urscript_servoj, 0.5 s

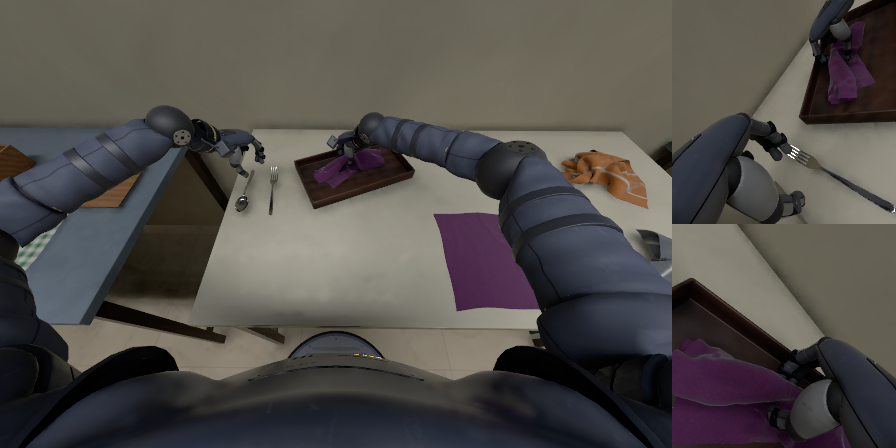R joints 79 14 -98 56 66 -40 32, 718 -35 871, 4 1 -100, 92 39 4, 22, tips 15 29 124, 24 65 125, 6 66 125, -10 40 65, -22 39 60. L joints 68 58 -70 101 69 -52 15, 593 234 964, 8 -4 -100, -87 49 -9, 44, tips 15 -18 124, 23 -76 125, 6 -76 125, -10 -40 66, -22 -39 59. Torso joints 704. Base. Head 0 57. Camera 120 0 1402, 54 0 -84, 0 -100 0
servoj([1.3790, 0.2379, -1.7057, 0.9758, 1.1564, -0.6972, 0.5639]) # right
rq_move(197) # right
set_thumb([0.015, 0.029, 0.124]) # right
set_index([0.024, 0.065, 0.125]) # right
set_middle([0.006, 0.066, 0.125]) # right
set_ring([-0.010, 0.040, 0.065]) # right
set_little([-0.022, 0.039, 0.060]) # right
servoj([1.1820, 1.0133, -1.2300, 1.7710, 1.1975, -0.9026, 0.2624]) # left
rq_move(139) # left
set_thumb([0.015, -0.018, 0.124]) # left
set_index([0.023, -0.076, 0.125]) # left
set_middle([0.006, -0.076, 0.125]) # left
set_ring([-0.010, -0.040, 0.066]) # left
set_little([-0.022, -0.039, 0.059]) # left
set_torso([0.704])
set_base([0.000, 0.000, 0.0000])
set_head([-0.0004, 1.0006])

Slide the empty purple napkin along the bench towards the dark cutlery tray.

servoj([1.4032, 0.2562, -1.6939, 1.0130, 1.1597, -0.7276, 0.5695]) # right
rq_move(176) # right
set_thumb([0.015, 0.025, 0.124]) # right
set_index([0.024, 0.069, 0.125]) # right
set_middle([0.006, 0.070, 0.125]) # right
set_little([-0.021, 0.039, 0.060]) # right
rq_move(140) # left
set_ring([-0.010, -0.041, 0.066]) # left
set_little([-0.021, -0.039, 0.059]) # left
